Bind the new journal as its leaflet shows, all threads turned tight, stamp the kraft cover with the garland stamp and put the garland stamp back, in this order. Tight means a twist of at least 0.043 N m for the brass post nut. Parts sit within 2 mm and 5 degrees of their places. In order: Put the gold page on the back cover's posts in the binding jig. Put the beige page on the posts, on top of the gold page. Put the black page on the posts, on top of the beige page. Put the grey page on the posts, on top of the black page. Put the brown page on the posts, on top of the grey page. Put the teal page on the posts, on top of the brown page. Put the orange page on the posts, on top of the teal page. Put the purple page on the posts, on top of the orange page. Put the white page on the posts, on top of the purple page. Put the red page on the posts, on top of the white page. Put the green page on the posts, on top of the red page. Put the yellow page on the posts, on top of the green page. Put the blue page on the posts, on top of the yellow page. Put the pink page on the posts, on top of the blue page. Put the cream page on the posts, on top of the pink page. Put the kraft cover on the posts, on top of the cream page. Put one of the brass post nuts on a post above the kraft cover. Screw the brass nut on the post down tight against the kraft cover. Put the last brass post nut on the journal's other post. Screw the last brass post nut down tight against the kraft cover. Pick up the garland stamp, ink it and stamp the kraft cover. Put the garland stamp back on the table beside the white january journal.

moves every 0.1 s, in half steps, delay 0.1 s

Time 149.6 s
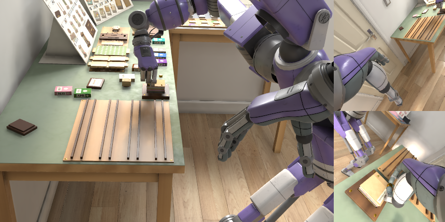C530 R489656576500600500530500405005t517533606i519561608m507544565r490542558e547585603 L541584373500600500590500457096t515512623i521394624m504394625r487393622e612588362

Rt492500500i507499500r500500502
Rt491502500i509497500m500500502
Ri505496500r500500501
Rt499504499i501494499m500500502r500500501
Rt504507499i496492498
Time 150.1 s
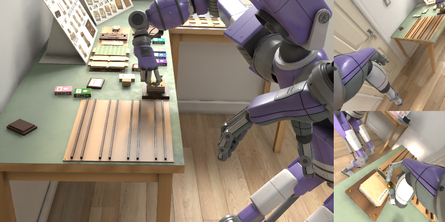C530 R489656576500600500530500405001t508534606i528557608m507544568r490542560e547585603 L541584373500600500590500457096t515512623i521394624m504394625r487393622e612588362

Rt506509498i495491497r500500501
Rt506506499
hold
Rt506505497i495494496r500500501
Rt506505497m500500501
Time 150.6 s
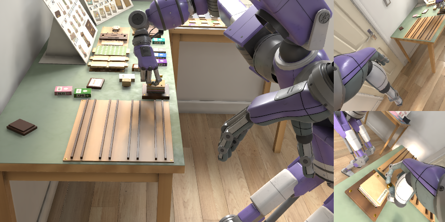C530 R489656576500600500530500405000t511537607i526555609m507544569r490542561e547585603 L541584373500600500590500457096t515512623i521394624m504394625r487393622e612588362

Rt507505496
Rt506506496i497493495
Rt506506496i497493495
hold
Rt504507497
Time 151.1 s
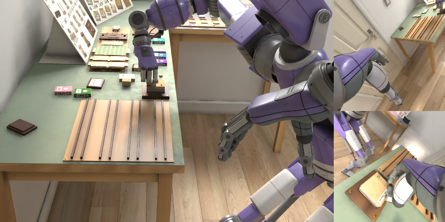C530 R489656576500600500530500405001t518535606i519558609m507544570r490542562e547585603 L541584373500600500590500457096t515512623i521394624m504394625r487393622e612588362

Rt500499500i499500499
Rt500498500i499503499
Rt500497500
Rt497498500i502502499
Rt493499500i506500499
